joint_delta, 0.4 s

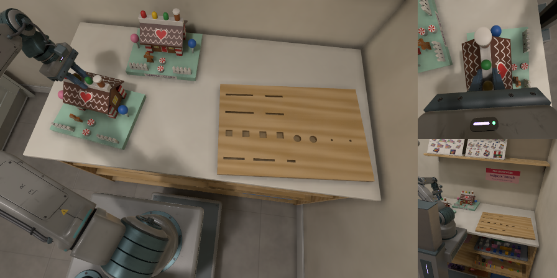R joints -72 63 -65 73 37 83 111, 524 332 161, -4 -34 -94, -99 13 0, 21. Torso joints 524. Base. Camera 144 -149 797, 34 5 -94, 13 -99 0

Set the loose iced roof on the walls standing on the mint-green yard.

R502506505501503493501479 B500500500
